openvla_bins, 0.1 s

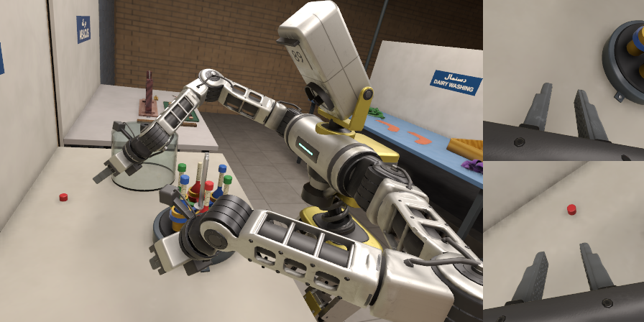R -397 41 861, -80 49 34, 17 -36 92, 42. L -141 180 554, -58 45 68, 68 -18 71, 30. Base. Camera 571, 16 -91 -39

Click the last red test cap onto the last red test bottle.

111 132 137 130 122 128 97 128 128 128 128 128 128 69 128 128 128
